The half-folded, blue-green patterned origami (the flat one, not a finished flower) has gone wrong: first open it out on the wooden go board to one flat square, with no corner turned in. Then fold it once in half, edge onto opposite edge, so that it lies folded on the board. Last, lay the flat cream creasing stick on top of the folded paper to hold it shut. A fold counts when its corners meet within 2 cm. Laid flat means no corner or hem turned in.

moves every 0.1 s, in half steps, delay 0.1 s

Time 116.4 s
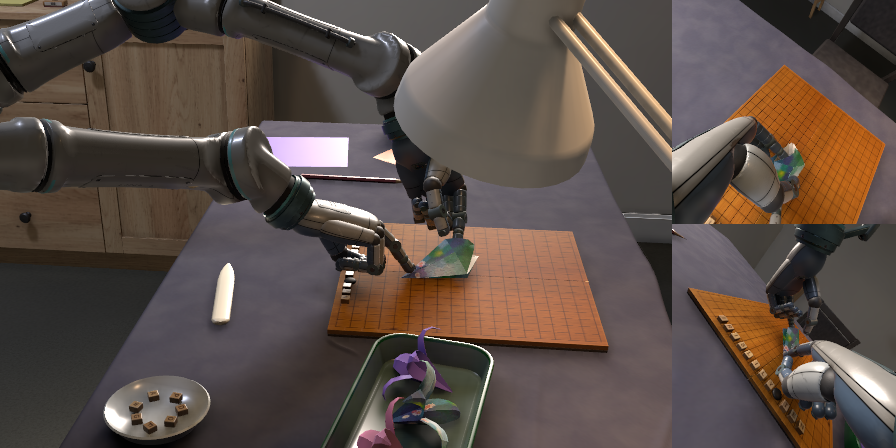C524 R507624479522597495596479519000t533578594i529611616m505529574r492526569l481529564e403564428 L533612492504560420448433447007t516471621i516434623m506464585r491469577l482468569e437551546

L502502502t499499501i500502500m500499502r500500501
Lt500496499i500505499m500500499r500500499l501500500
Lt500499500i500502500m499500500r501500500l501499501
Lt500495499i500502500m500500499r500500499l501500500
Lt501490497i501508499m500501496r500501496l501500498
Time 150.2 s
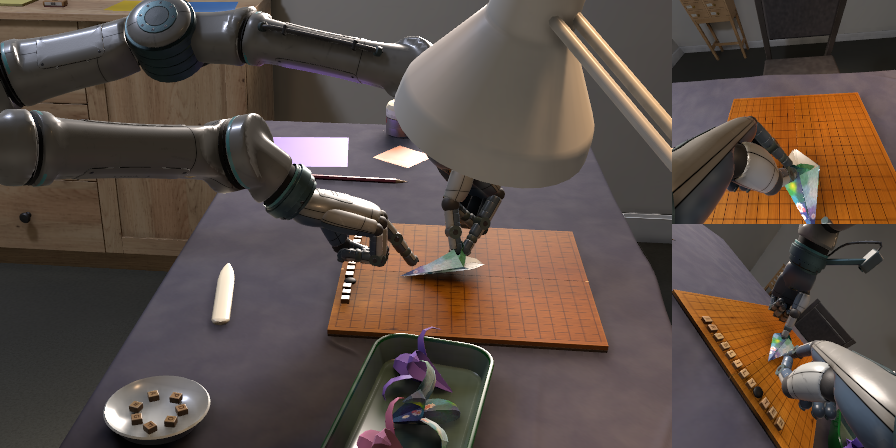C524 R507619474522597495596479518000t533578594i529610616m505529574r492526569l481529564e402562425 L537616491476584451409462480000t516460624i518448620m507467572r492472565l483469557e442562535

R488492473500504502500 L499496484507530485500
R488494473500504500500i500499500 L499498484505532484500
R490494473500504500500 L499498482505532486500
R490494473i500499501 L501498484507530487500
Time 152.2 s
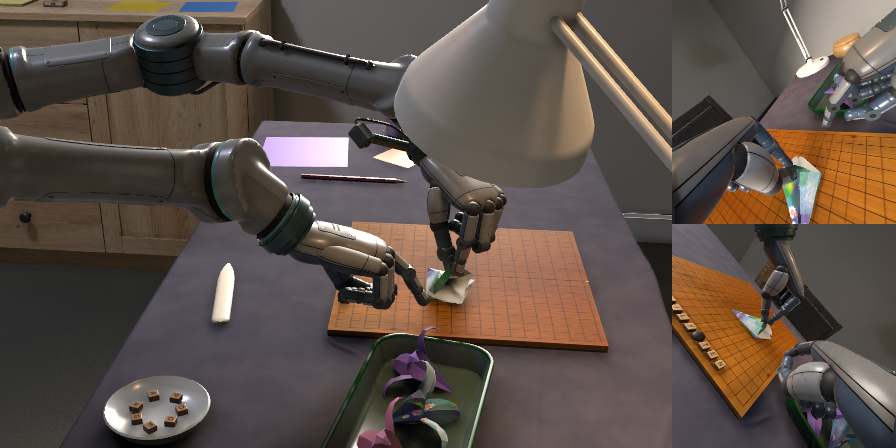C524 R507617449521597494597479513000t533578594i529610615m505529574r492526569l481529564e398559409 L533614474498598479436515576000t516460624i518448620m506467571r492472565l483469557e443568540

L489502485493530483500e502514500
L489500483495530484500e502518496
L491500483495528484500
L491504483495528486500
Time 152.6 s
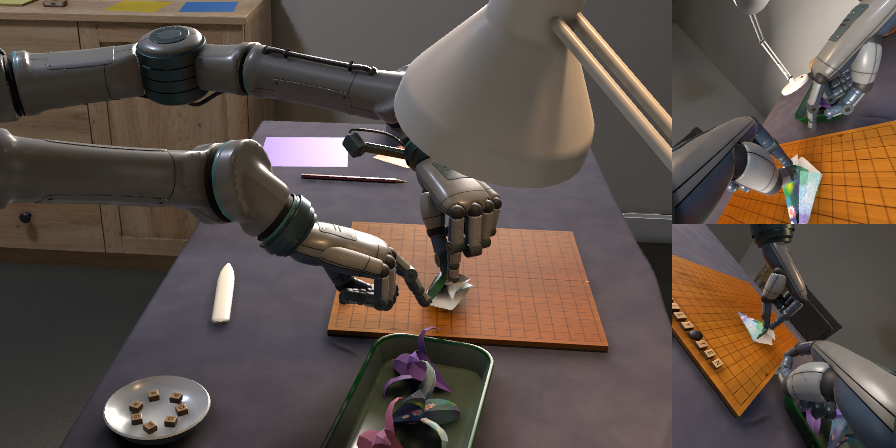C524 R508617448522597494597479513000t533578594i529610615m505529574r492526569l481529564e398559408 L531614470506596474460527588000t516460624i518448620m506467571r492472565l483469557e443572541

L493502487495518490500
hold
L500500502500502500500
hold
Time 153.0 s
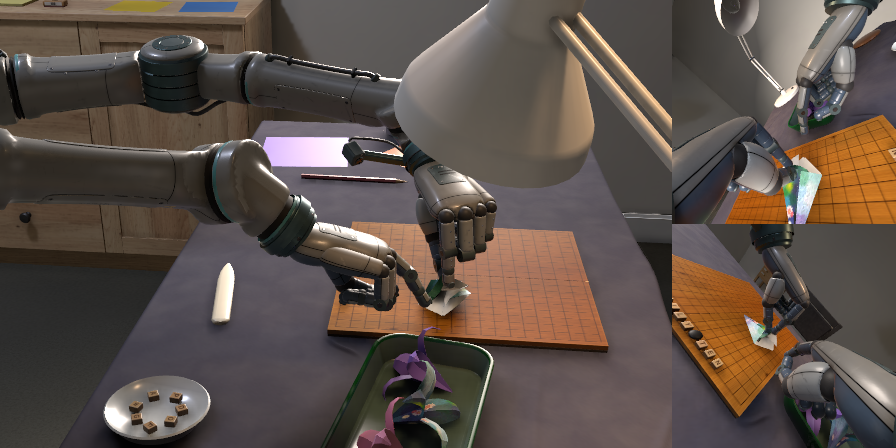C524 R508617448522597494597479513000t533578594i529610615m505529574r492526569l481529564e398559409 L530614468509595470471531591000t515460624i518448620m506467571r492472565l483469557e444575540

hold
hold
R504514526
R510528547
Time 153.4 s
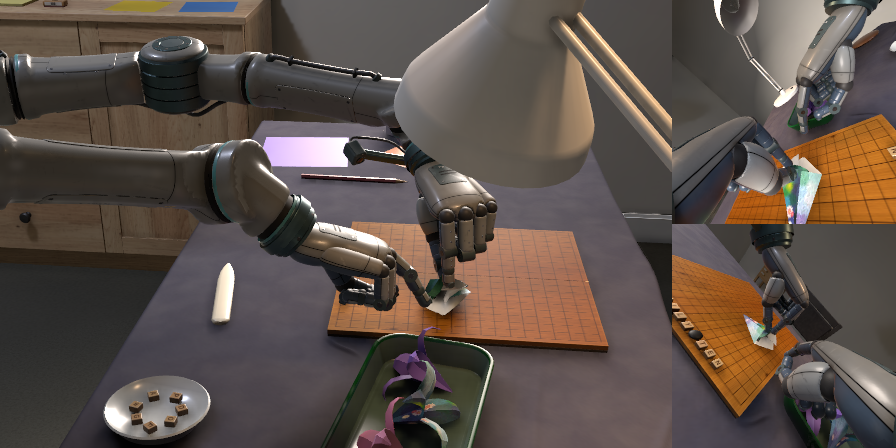C524 R508617449522597494597479513000t533578594i529610615m505529574r492526569l481529564e398559409 L530614468509595471472531591000t515460624i518448620m506467571r492472565l483469557e444575539

R519530542
R523522518
R518514503
R512508501
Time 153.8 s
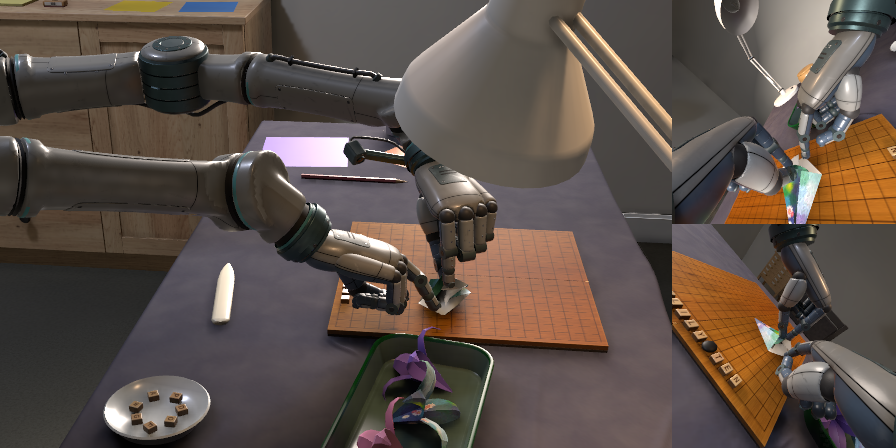C524 R512623456521598494597480513000t533578594i529610615m505529574r492526569l481529564e401564416 L530614468509595471471531591000t515460624i518448620m506467571r492472565l483469557e444575539

R508506501
R504504502 L500500500
R502504500
R500506500
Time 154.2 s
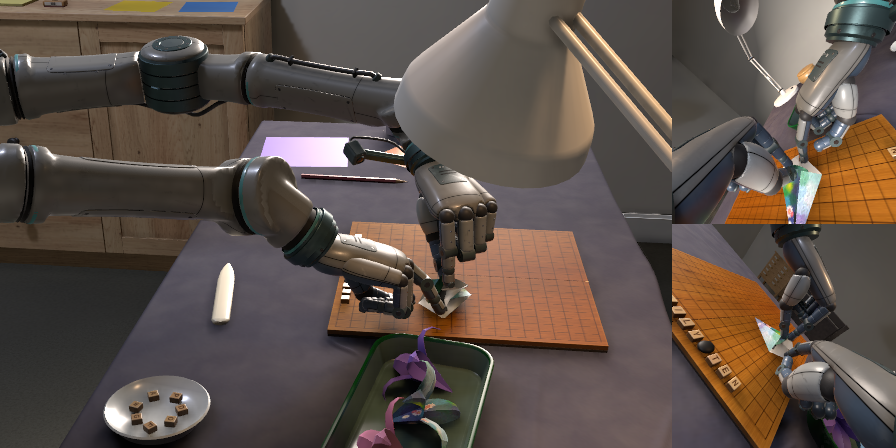C524 R513624456521598494597480513000t533578594i529610615m505529574r492526569l481529564e402566418 L530614468509595471471531591000t515460624i518448620m506467571r492472565l483469557e444575539

Re500510494
hold
hold
hold
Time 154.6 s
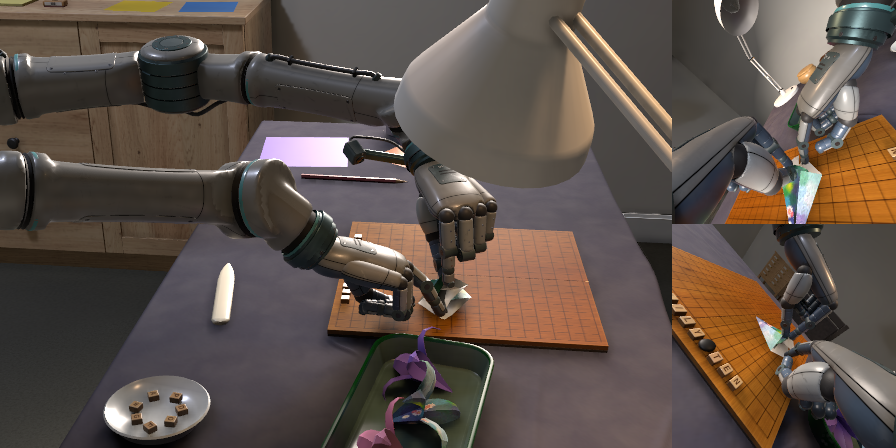C524 R513625456521597494597479513000t533578594i529611615m505529574r492526569l481529564e402568418 L530614468509595471471531591000t515460624i518448620m506467571r492472565l483469557e444575539

R500502500i500499501
hold
L502492506
R502504498 L501484512
L503480514
L503482514
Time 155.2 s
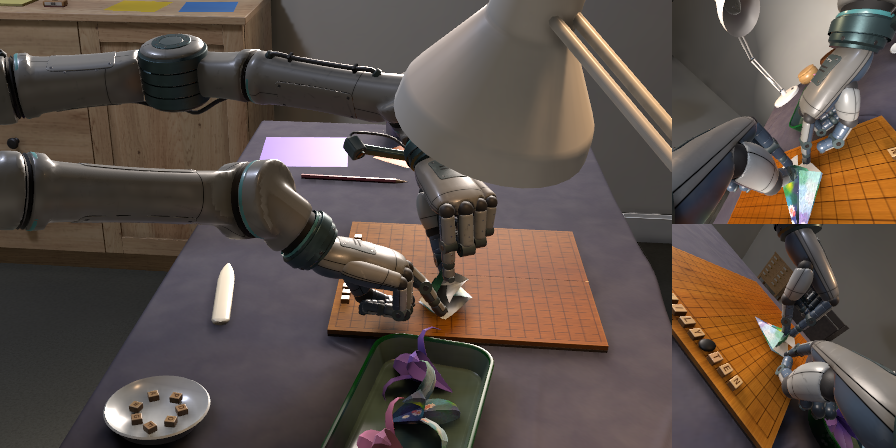C524 R513625456522597494597479513000t533578594i529611615m505529574r492526569l481529564e402568418 L530612469509595471471531591000t515460624i518448620m506467571r492472565l483469557e444574540

Ri500498501 L503480514
L503480516
Ri499497501 L502482520498498498500
L502486524496498494500
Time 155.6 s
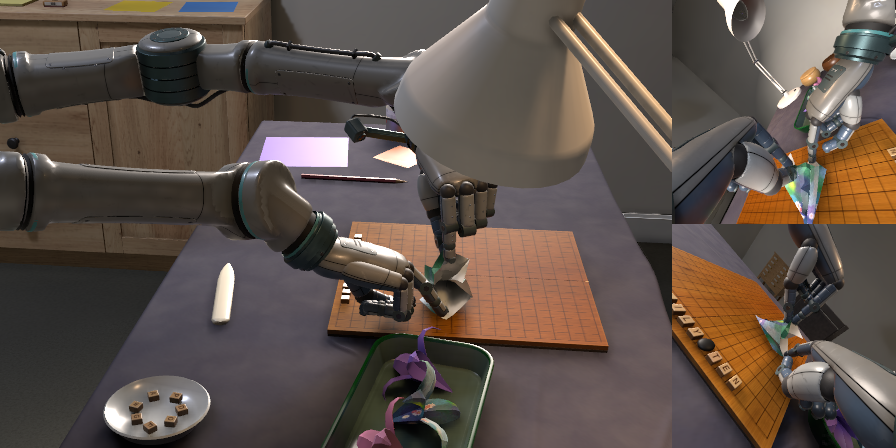C524 R513625455522597494597479513000t533578594i529611615m505529574r492526569l481529564e402568418 L531608473509595471471531591000t515460624i518448620m506467571r492472565l483469557e443572541

L504486528496498494500
L504484528496498494500
Ri500497501 L502484528494498494500
L502486528496498494500
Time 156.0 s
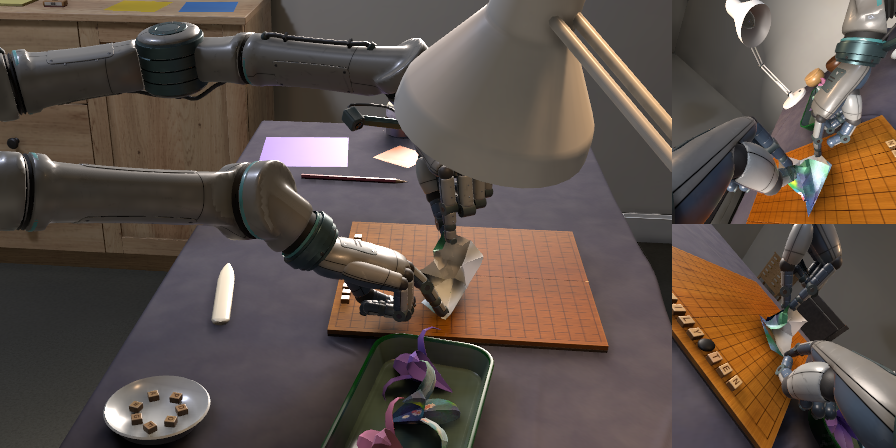C524 R513625456522597494597479513000t533578594i529611615m505529574r492526569l481529564e402568418 L531604478514594468471534589000t516460624i518448620m506467571r492472565l483469557e442571547

Ri500496501 L503492518498498496500
L502498506498500498500
Ri499496502
hold
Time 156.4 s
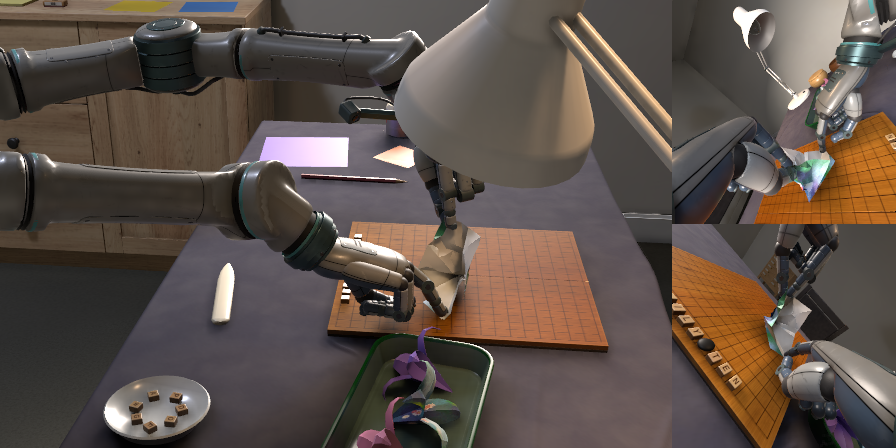C524 R513625455522597494597479513000t533578594i529611615m505529574r492526569l481529564e402568418 L532602482517593467472537588000t516460624i518448620m506467571r492472565l483469557e440571551

L500502498
hold
hold
hold
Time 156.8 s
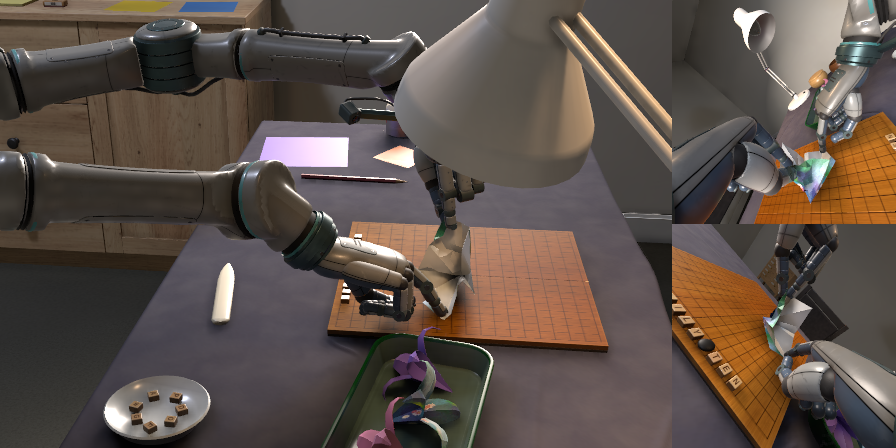C524 R513625456522597494597479513000t533578594i529610616m505529574r492526569l481529564e402568418 L532602482518592466472538588000t516460624i518448620m506467571r492472565l483469557e440571551

L503502510500500498500
L504502522498498494500
L506504527496496494500
L506504527496498494500
L506504527498498494500
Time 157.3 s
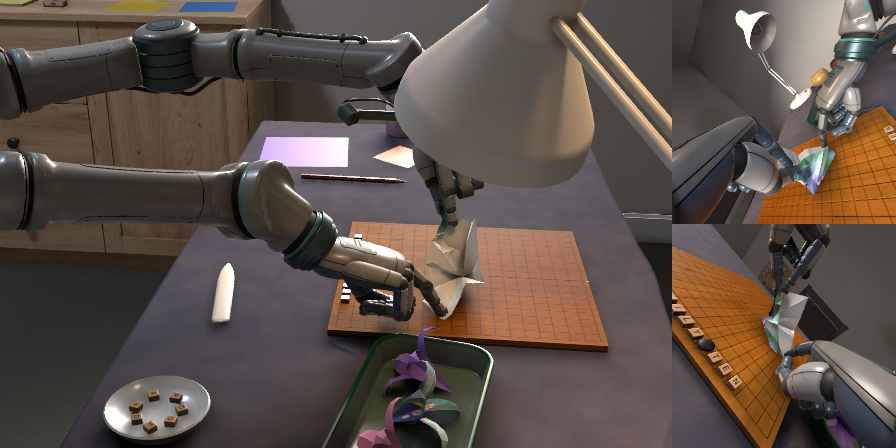C524 R513625456522597494597479513000t533578594i529610616m505529574r492526569l481529564e402568418 L532603485520592466472539588000t516460624i518448620m506467571r492472565l483469557e439572554

L504502524498498494500
L503500514498498496500
hold
Ri499496502
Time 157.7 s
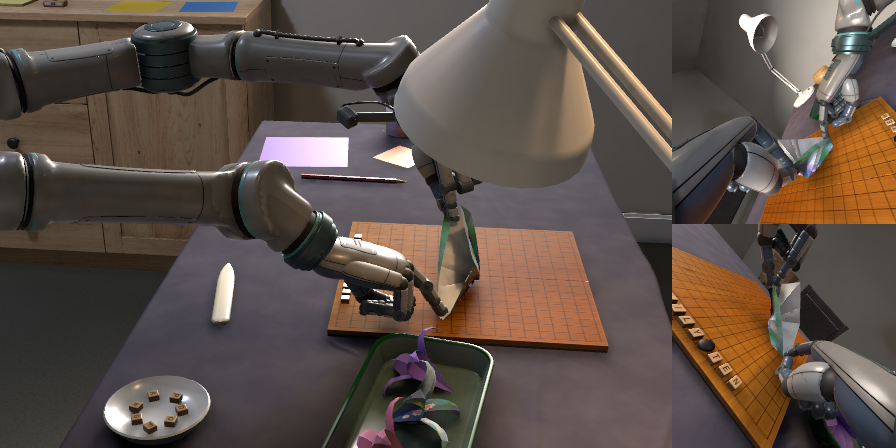C524 R513625456522597494597479513000t533578594i529611615m505529574r492526569l481529564e402568418 L534603490525590464472542586000t516460624i518448620m506467571r492472565l483469557e438573558

hold
L502500502
hold
Ri498495502
hold
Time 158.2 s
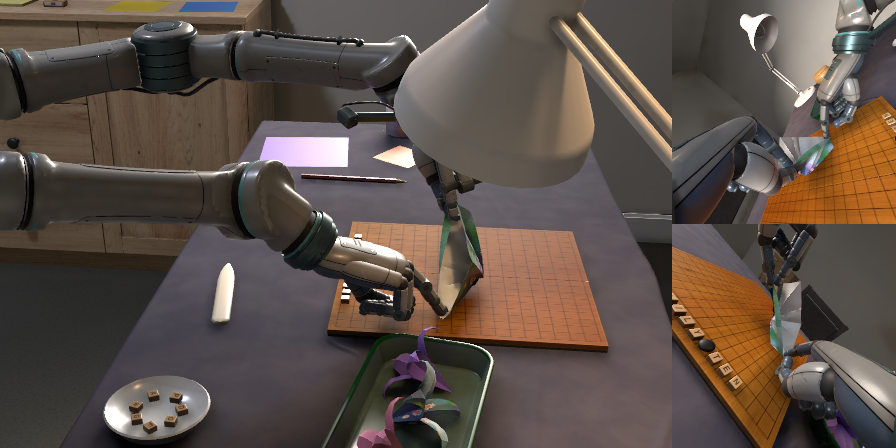C524 R513625456522597494597479513000t533578594i529611616m505529574r492526569l481529564e402568418 L534603490525590464472542586000t515459623i518448620m506467571r492472565l483469557e438573558

hold
Ri498495502
hold
hold
Ri498494502
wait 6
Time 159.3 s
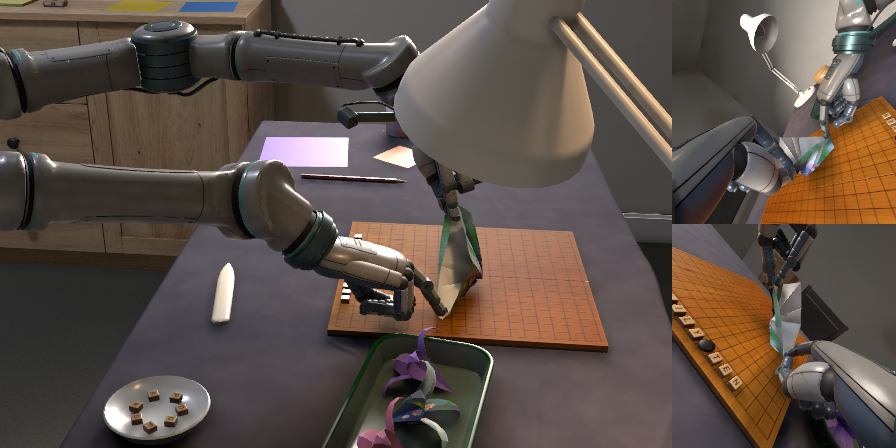C524 R513625456522597494597479513000t533578594i529610616m505529574r492526569l481529564e402568418 L534603490525590464472542586000t515459623i518448620m506467571r492472565l483469557e438573558

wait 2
Ri497495502
Lm501501499
hold
Ri498495502
hold
R498502498
L500500504
L501500508
L503500510
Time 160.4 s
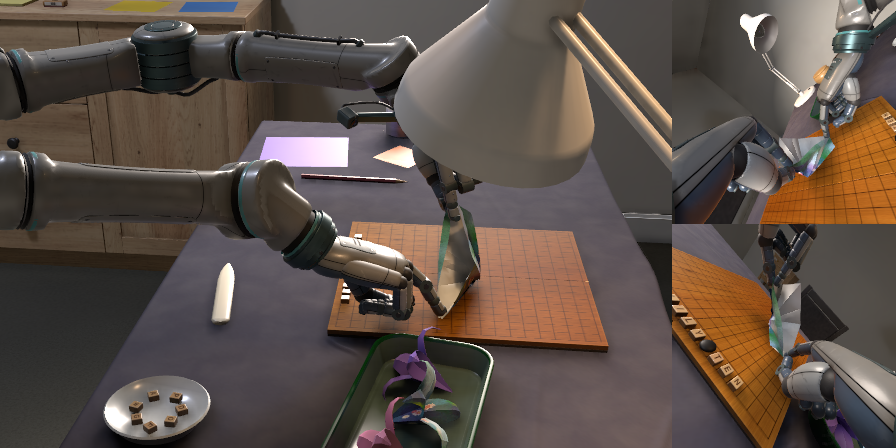C524 R513625456522597495597479513000t533578594i528610616m505529574r492526569l481529564e402568417 L534603490525590464472542586000t514458623i518448620m507467571r492472565l483469557e438573558

Ri499495502 L503500512
L503502512
Ri500497501 L501504512
Ri500498501 L501504510
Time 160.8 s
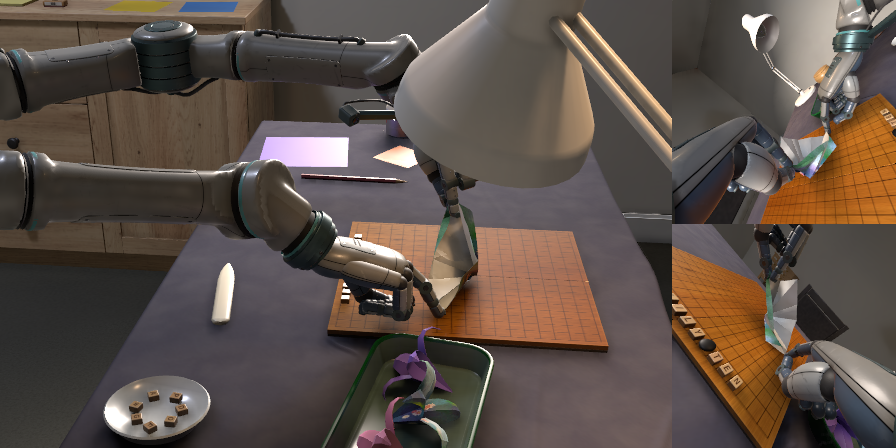C524 R513625456522597494597479513000t533578594i528608616m505529574r492526569l481529564e402568417 L534603493526590464472542586000t513458623i518448620m507467571r492472565l483469557e437573558

L503502510
Ri500499501 L503502510
hold
Ri500499500
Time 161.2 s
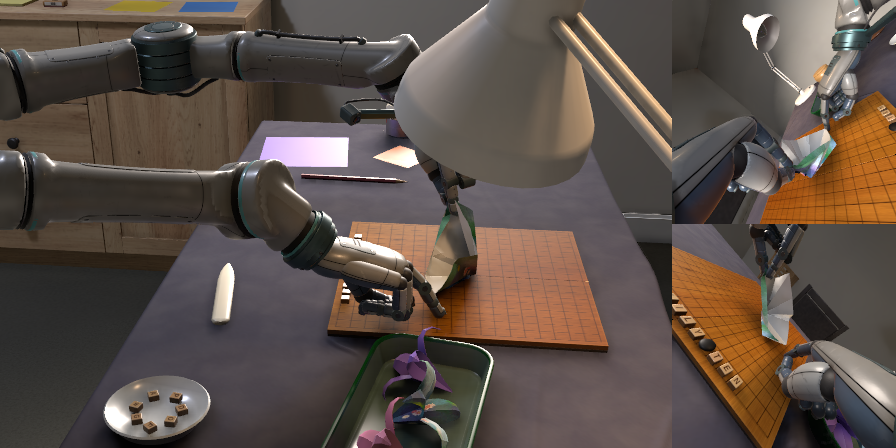C524 R513625456522597494597479513000t533578594i528609617m505529574r492526569l481529564e402568417 L535604495525590464472542586000t513458623i518448620m507467571r492472565l483469557e437574558

hold
hold
Ri501499500
hold
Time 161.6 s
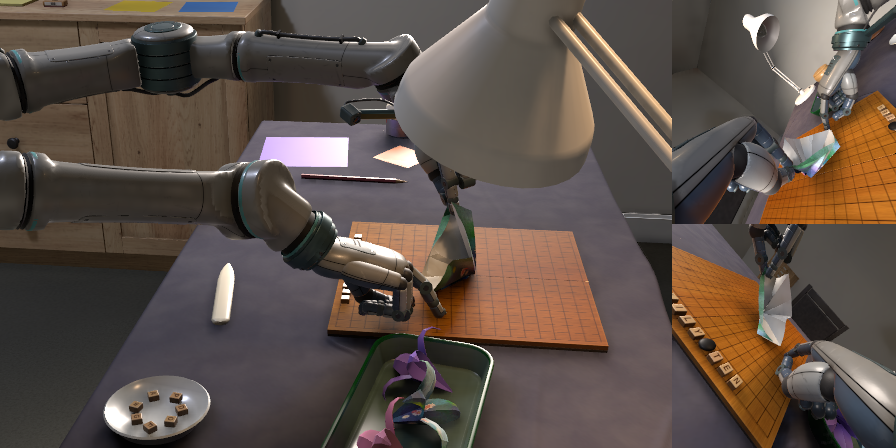C524 R513625456522597494597479513000t533578594i528609616m505529574r492526569l481529564e402568417 L535604495525590464472542586000t513458623i518449620m507467571r492472565l483469557e437574559

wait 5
Ri500499501
hold
hold
Ri500501500
hold
R502500500
R500486496
R496468494
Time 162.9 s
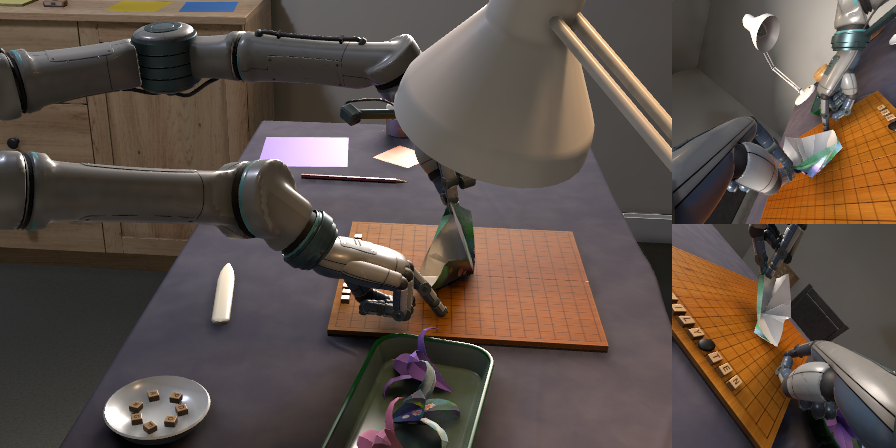C524 R513625456522597494597479513000t533578594i529611616m505529574r492526569l481529564e402568418 L535604495525590464472542586000t513458623i519449620m507467571r492472565l483469557e437574559

R493464493i500501499 L501498490507494507500
R492474495 L502498480515484515500
R492482495i500500499 L504496474519478520500
R492486495i500499500 L506496476519478520500
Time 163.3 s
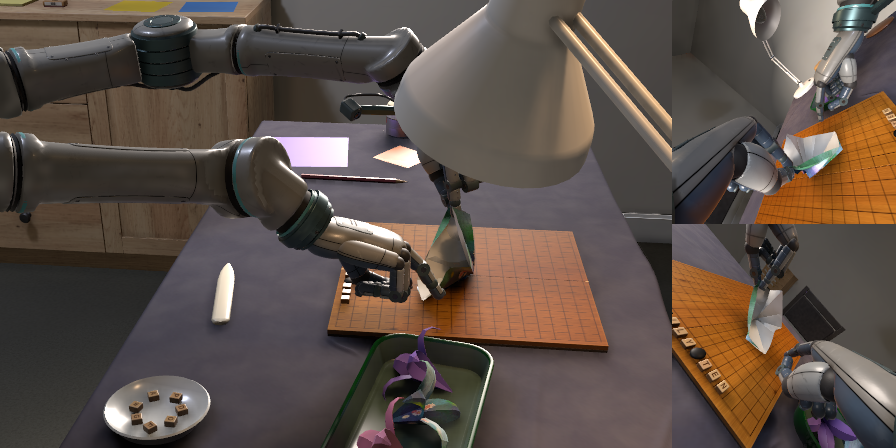C524 R512618454522597494597479513000t533578594i529611615m505529574r492526569l481529564e401564416 L535604493521594473463534587000t513458623i519449620m507467571r492472565l483469557e438571557

R496488498 L506496476521478520500e511474459
L506496476521478520500
R500500500 L506496474521478520500
L506496476521478520500
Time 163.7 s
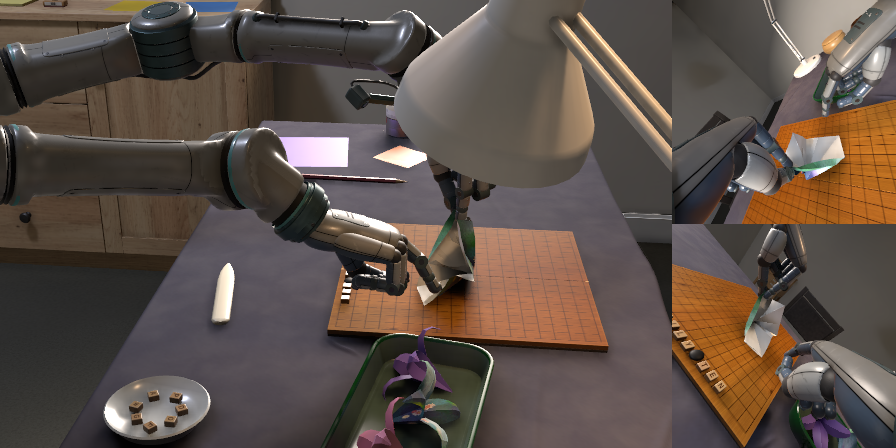C524 R511616454522597494597479513000t533578594i529610615m505529574r492526569l481529564e400562414 L536604488509599489445514582000t513458623i519449620m507467571r492472565l483469557e440565548

L504498476521478518500
L506498476521478518500
L503498484513486513500
hold
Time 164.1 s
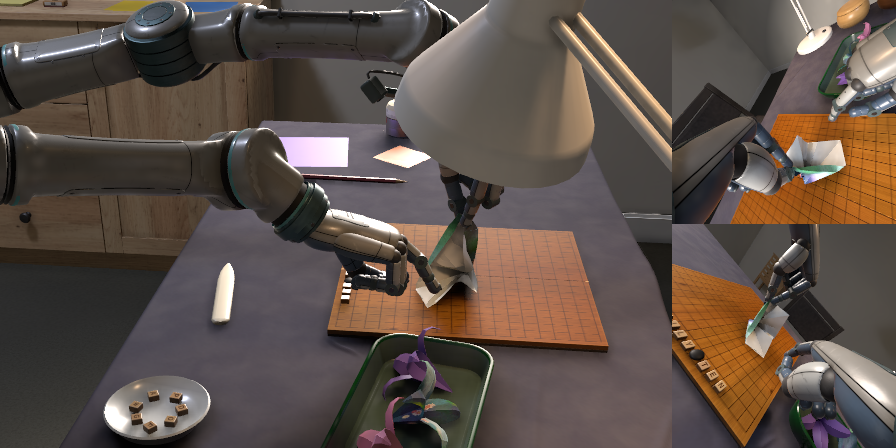C524 R511616454521597494597479513000t533578594i529610615m505529574r492526569l481529564e400562414 L536603485497600503433496574000t513458623i519449620m507467571r492472565l483469557e443562531

L500500500502498500500
hold
hold
L500502500
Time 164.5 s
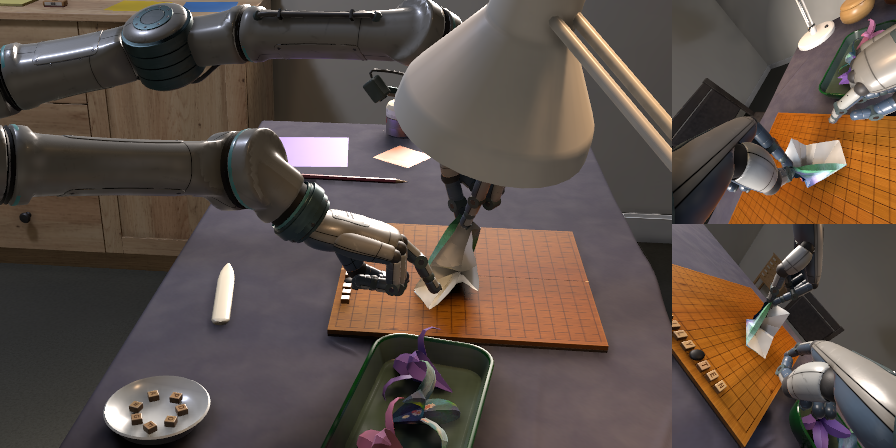C524 R511616454522597494597479513000t533578594i529610615m505529574r492526569l481529564e400562414 L536603484495600505431492572000t513458623i519449620m507467571r492472565l483469557e443563527

hold
hold
hold
hold
hold
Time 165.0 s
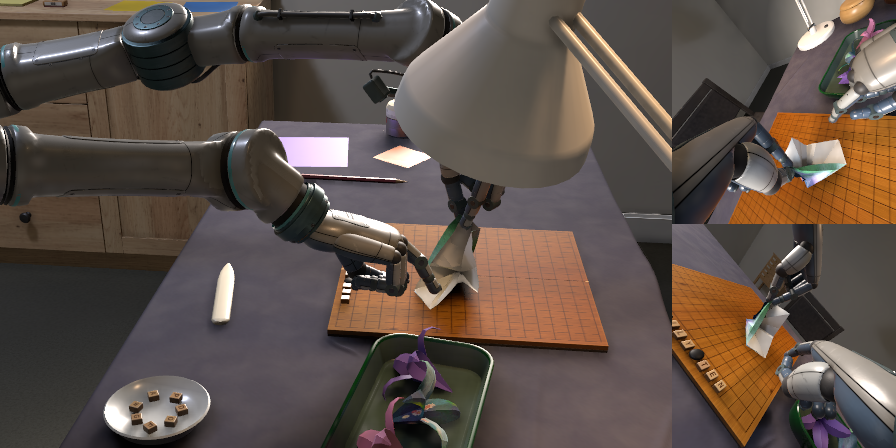C524 R511616454521597494597479513000t533578594i529610615m505529574r492526569l481529564e400562414 L536603484495600505431493572000t512458623i518449620m507467571r492472565l483469557e443563527

hold
L500500500i502516493
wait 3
Li503517493
hold
Lt506477490
hold
hold
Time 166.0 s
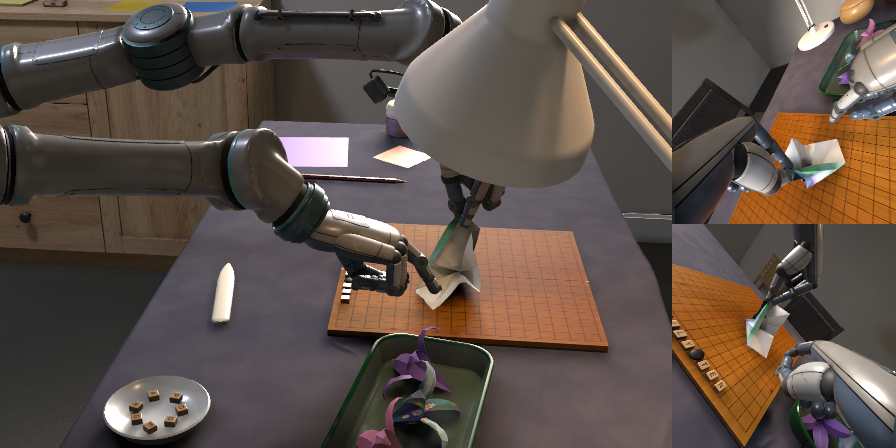C524 R511616454522597494597479513000t533578594i529610615m505529574r492526569l481529564e400562414 L536603484495600505431493572000t512458623i518450619m507467571r492472565l483469557e443563527

hold
hold
Lt506476489
hold
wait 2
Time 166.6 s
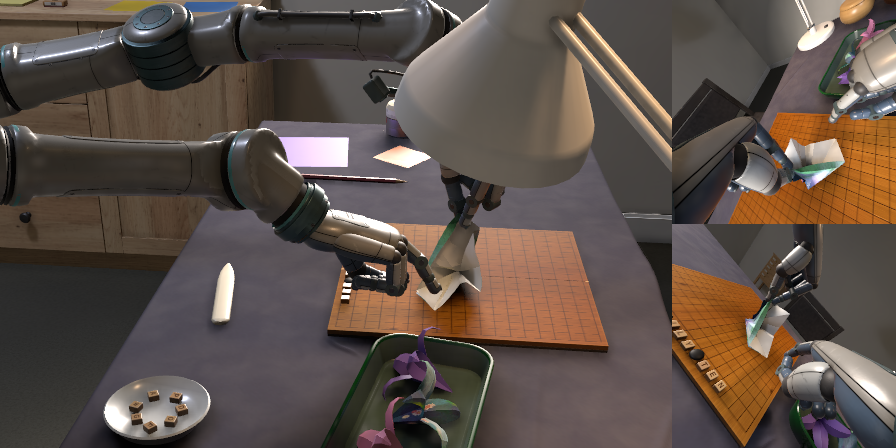C524 R511616454522597494597479513000t533578594i529610615m505529574r492526569l481529564e400562414 L536603484495600505431493572000t511459623i518451619m507467571r492472565l483469557e443563527

hold
hold
hold
Li503516493
Lt507476490
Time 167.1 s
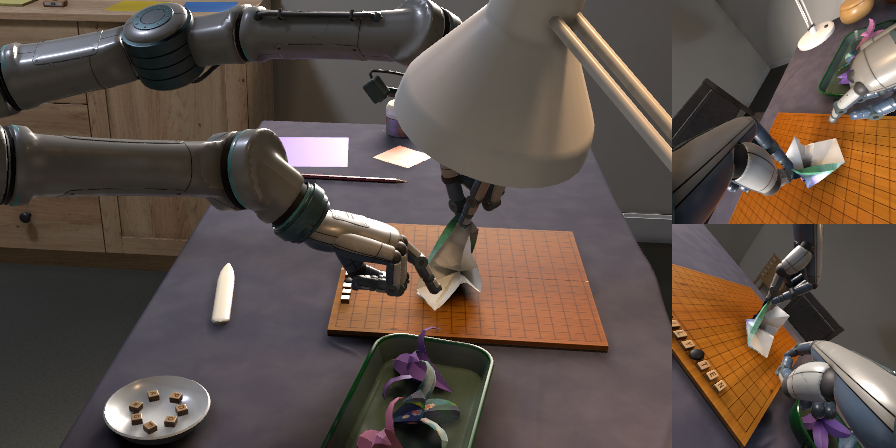C524 R511616454522597494597479513000t533578594i529610615m505529574r492526569l481529564e400562414 L536603484495600505431493572000t510458623i518451619m507466571r492472565l483469557e443563527

hold
hold
hold
R507504517
R515508535
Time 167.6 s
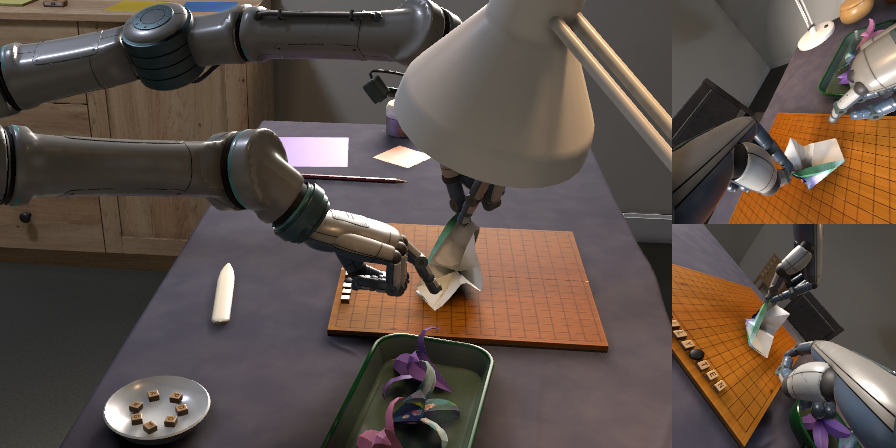C524 R511616454521597494597479513000t533578594i529610615m505529574r492526569l481529564e400562414 L536603484495600505431493572000t508458623i518454618m506466571r492472565l483469557e443563527

R518510546
R517510541
R510516523
R506520506
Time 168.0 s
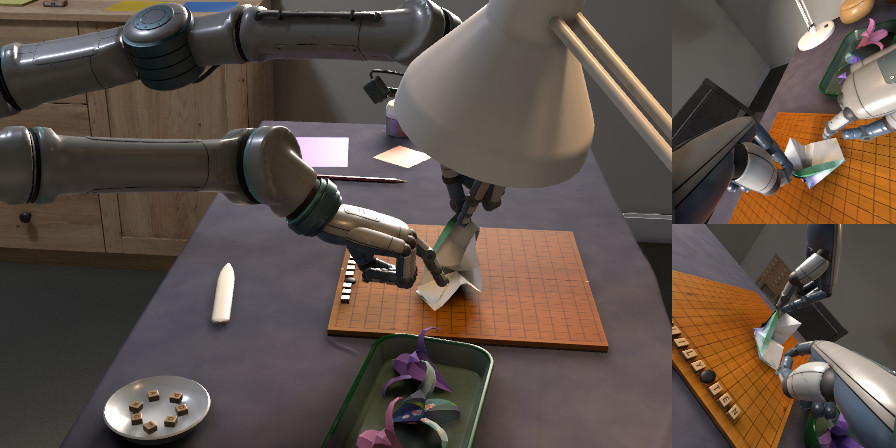C524 R514618462521598494597480513000t533578594i529610615m505529574r492526569l481529564e403566424 L536603484495600505431493572000t508458623i518454618m506466571r492472565l483469557e443563527

R506520498
R506518498
R506514498
R504512496
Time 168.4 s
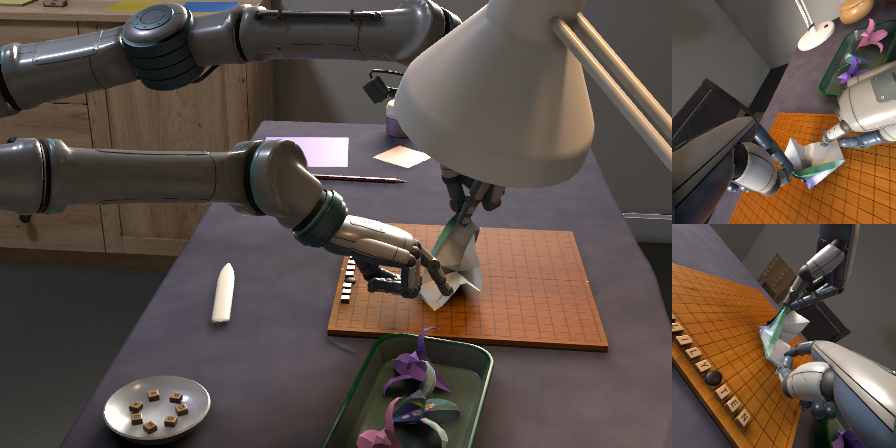C524 R516622463521598494597480513000t533578594i529610615m505529574r492526569l481529564e404569426 L536603484495600505431493572000t508458623i518454618m506466571r492472565l483469557e443563527

R504508498
R502506498
hold
R500502500
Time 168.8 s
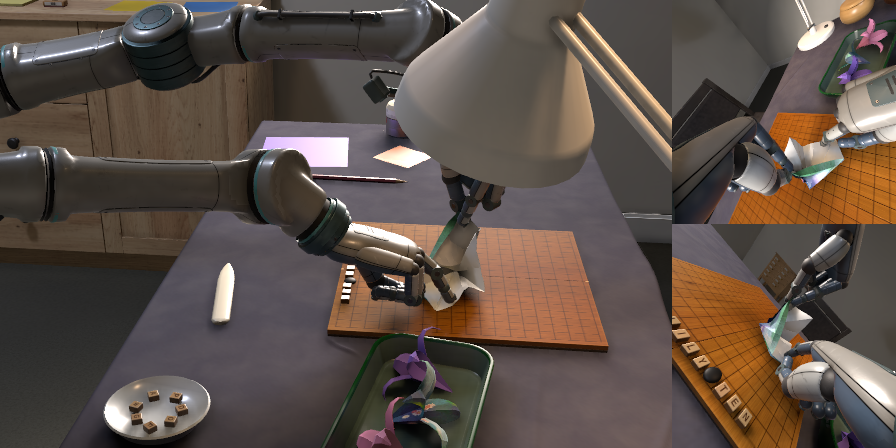C524 R517624462521598494597480513000t533578594i529610615m505529574r492526569l481529564e404571427 L536603484495600505431493572000t508458623i518454618m506466571r492472565l483469557e443563527

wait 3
R500502500
hold
R500504500
L502500502498502498500
R500504500 L503500512493510491500
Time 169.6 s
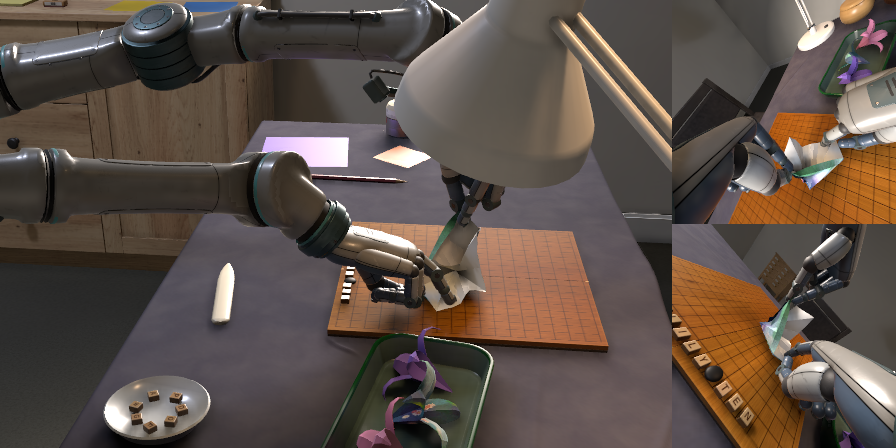C524 R517625462522597494597479513000t533578594i529610615m505529574r492526569l481529564e404571427 L536603484495600505431493572000t508458623i518454618m506466571r492472565l483469557e443563527

L506502525485518485500
L508502531481522482500
Ri500499501 L508502531481522480500
L508502529481522480500
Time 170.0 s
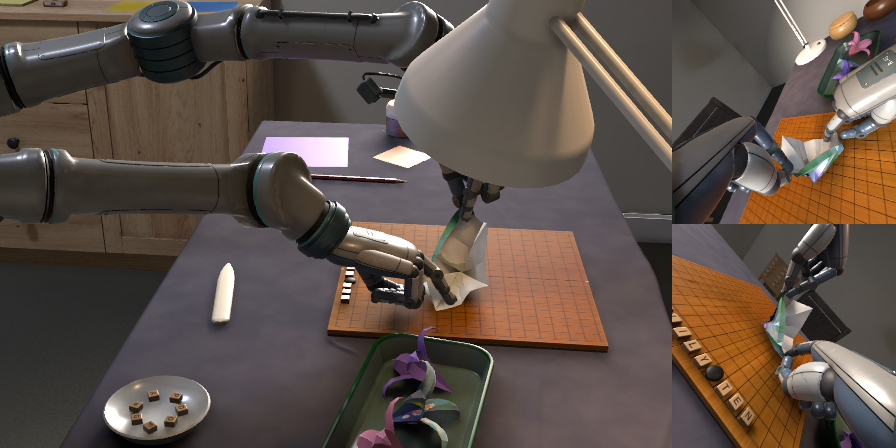C524 R517625462522597494597479513000t533578594i529611615m505529574r492526569l481529564e404571427 L538603488506600495441508581000t508458623i518454618m506466571r492472565l483469557e442563538

L508502531481522480500
Ri500498501 L509502533481522480500
L510504531483520481500
L508506527487514483500
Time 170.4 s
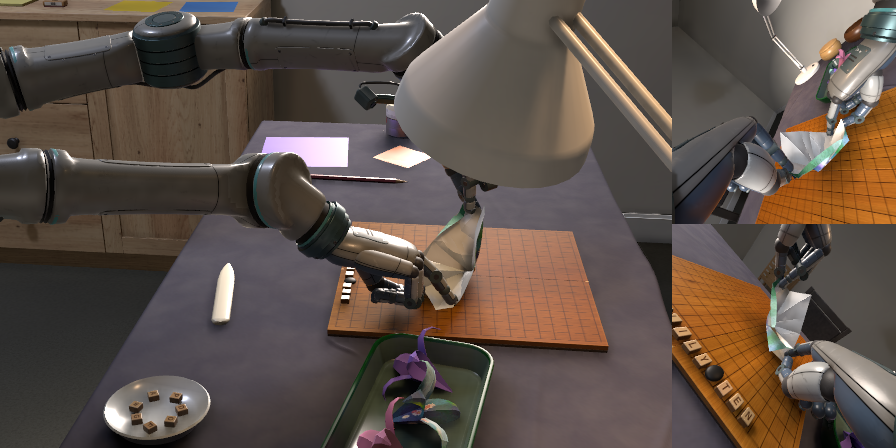C524 R517625462522597494597479513000t533578594i529612615m505529574r492526569l481529564e404571427 L540603494519596479458527587000t508458623i518454618m506466571r492472565l483469557e441568547

Ri500497501 L508510525491508487500
Ri500496502 L508512525493506489500
L506514523493506489500
Ri499496502 L506512523493506487500
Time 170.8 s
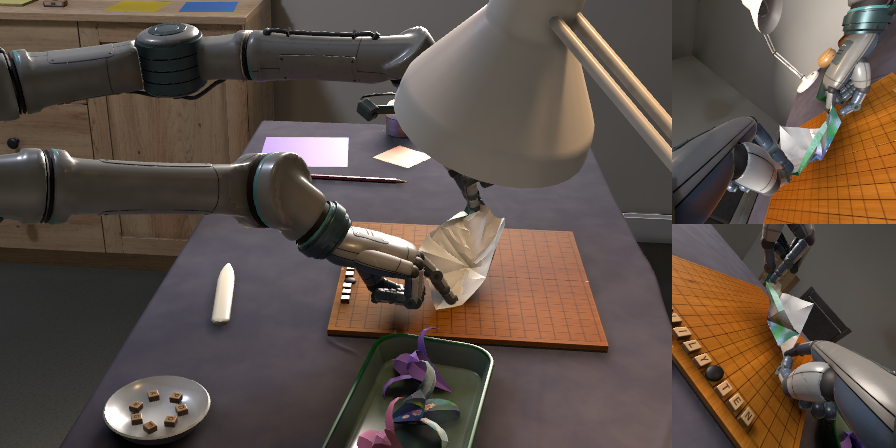C524 R517625462522597494597479513000t533578594i530612615m505529574r492526569l481529564e404571427 L542605499527592471467537587000t508458623i518454618m506466571r492472565l483469557e441573551

L508510521493506489500
Ri499495502 L505508514
L502504504498500498500
hold
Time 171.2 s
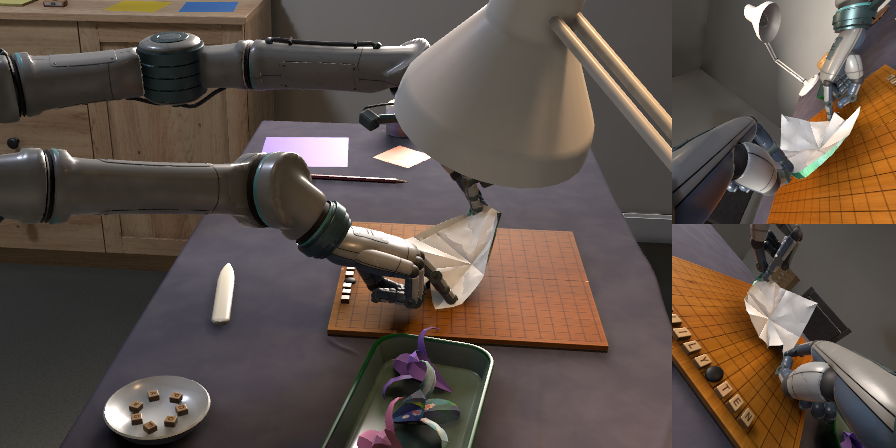C524 R517625462522597494597479513000t533578594i529611615m505529574r492526569l481529564e404571427 L543606503531589467472542586000t508458623i518454618m506466571r492472565l483469557e440576552

hold
Ri499495501
Ri499496501
Ri499495501 L502508506498500496500
Ri499495502 L503516514497500492500
Ri499496502 L505520518497502490500
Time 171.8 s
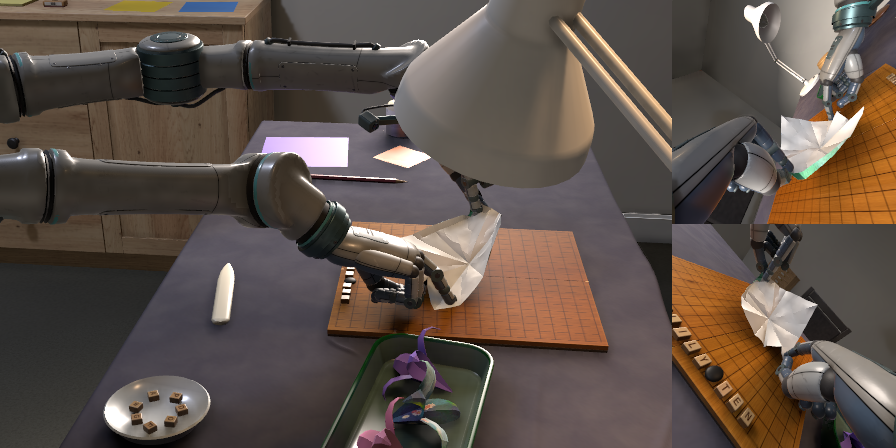C524 R517625462522597494597479513000t533578594i529610615m505529574r492526569l481529564e404571427 L543607503532589467472543586000t508458623i518454618m506466571r492472565l483469557e440576553

L505520516497502492500
Ri499495502 L505518514498500494500
Ri499495502 L505518514500498496500
L503514512500498496500
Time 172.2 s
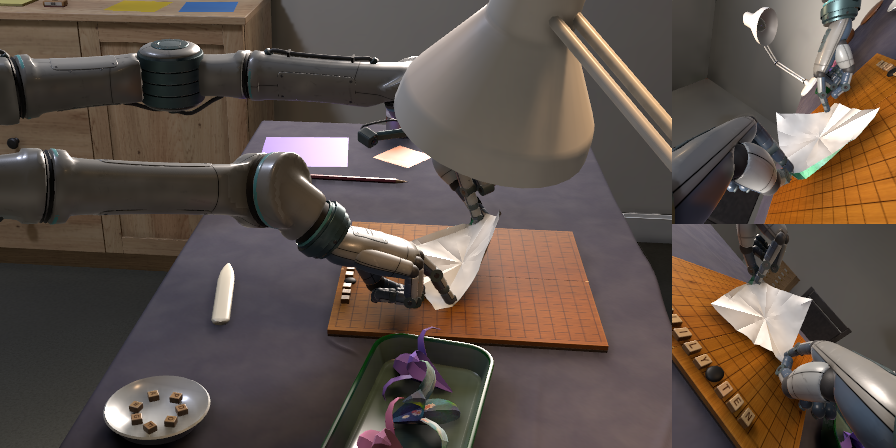C524 R517625462522597494597479513000t533578594i530611615m505529574r492526569l481529564e404571427 L544611506538585464476546585000t508458623i518454618m506466571r492472565l483469557e439580555

L503514510
L503514510500498498500
L504512506500498498500
L504508506
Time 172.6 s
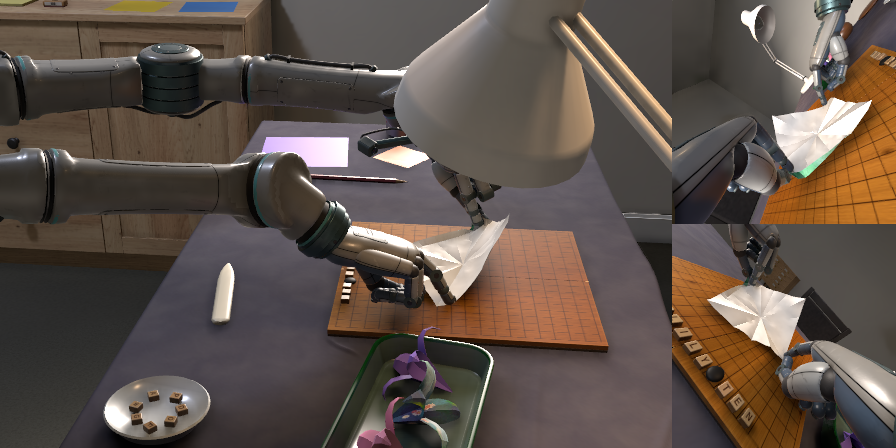C524 R517625463522597494597479513000t533578594i529610616m505529574r492526569l481529564e404571427 L545614508540584465476547585000t508458623i518454618m506466571r492472565l483469557e439581556

L502504504
hold
Ri497496502
hold
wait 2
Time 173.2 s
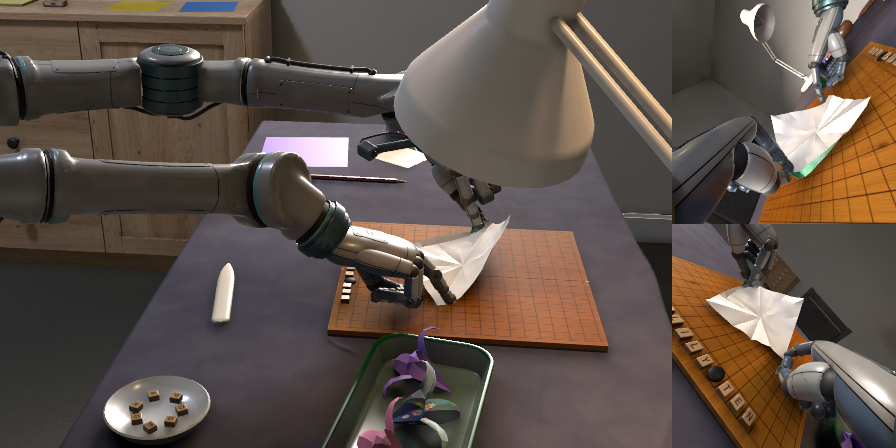C524 R517625463522597494597479513000t533578594i529611616m505529574r492526569l481529564e404571427 L545615509541584465476547585000t508458623i518454618m506466571r492472565l483469557e439581556

hold
L502506504
Ri497495502 L502512504
L502514504
L502512504
L502508504
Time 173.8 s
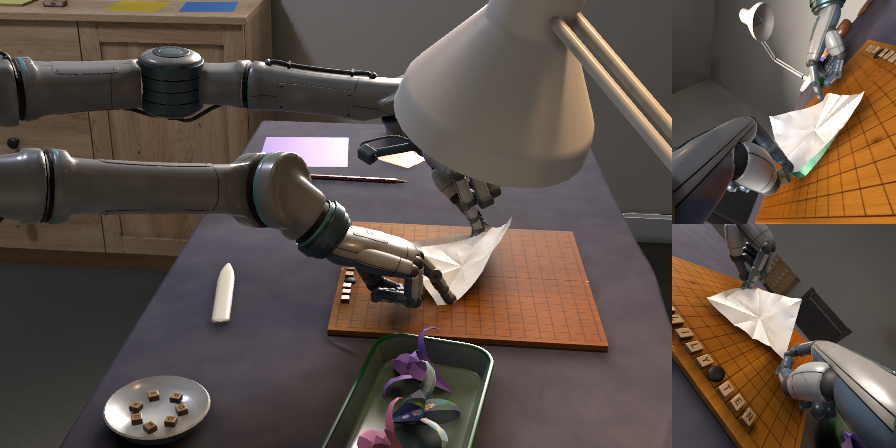C524 R517625463522597494597479513000t533578594i529611616m505529574r492526569l481529564e404571427 L545617509541584465476547585000t508458623i518454618m506466571r492472565l483469557e439582556

Ri497494502
hold
R498502496
R493502493 L500500496
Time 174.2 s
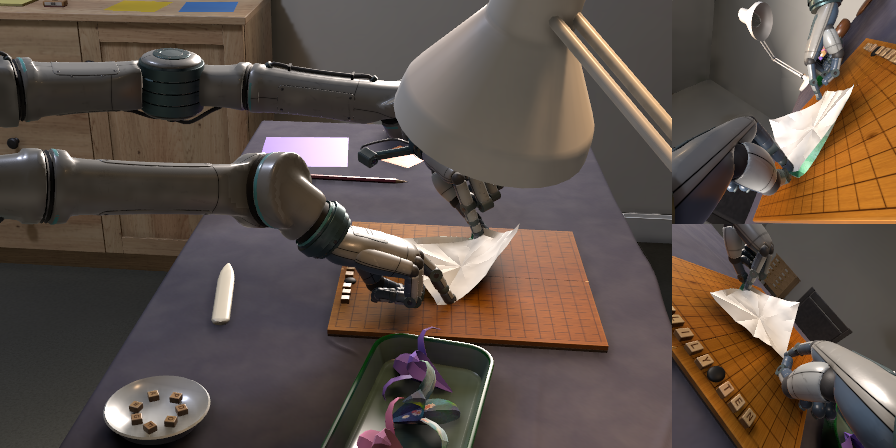C524 R517625463522597494597479513000t533578594i529611615m505529574r492526569l481529564e404571427 L545618509541584465476547585000t508458623i518454618m506466571r492472565l483469557e439583555

R485500489e496484474 L499500488
R481500486e495484467 L499500482502502498500
R481500486 L499500482
R483502491 L499500482500502500500
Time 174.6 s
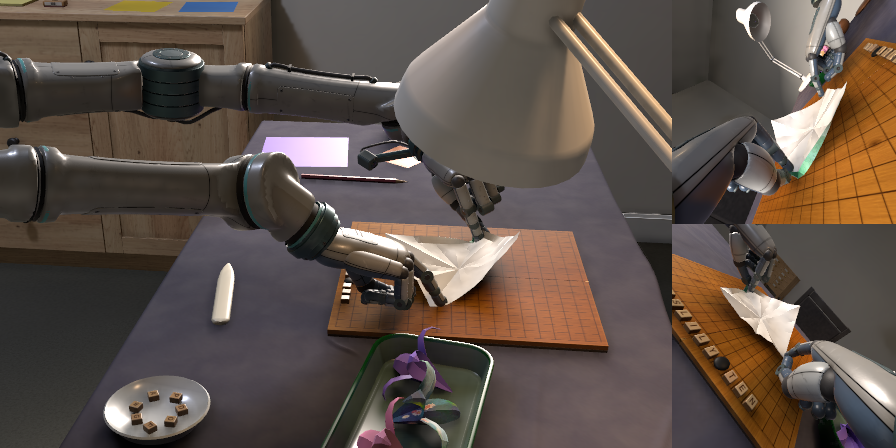C524 R513625461522597494597479513000t533578594i528610615m505529574r492526569l481529564e403569423 L545618506541584465477547585000t508458623i518454618m506466571r492472565l483469557e439583555

R481502490 L497500482
R481502490i499494503 L498502480500502500500
R481502490 L499500482500502500500
R481504490i500495502 L499500482
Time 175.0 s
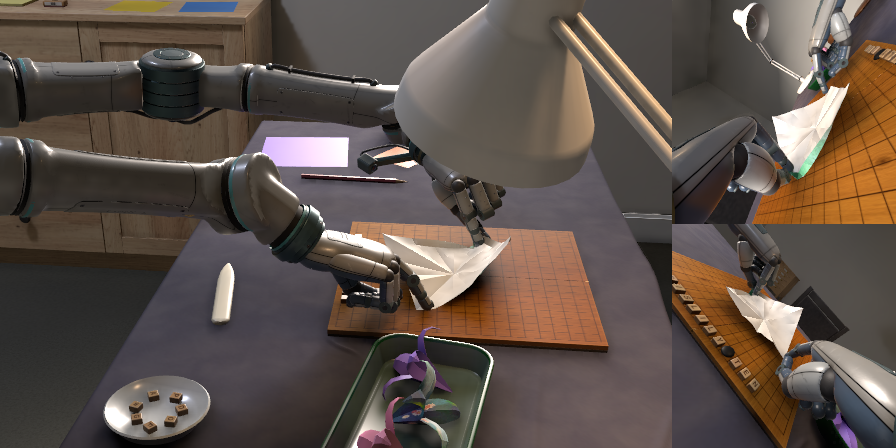C524 R509625459522597494597479513000t533578594i527610616m505529574r492526569l481529564e402564418 L545618502541584465478547586000t508458623i518454618m506466571r492472565l483469557e439583555

R481504492i501495502 L499500482500502500500
R486504495 L499502488
hold
hold
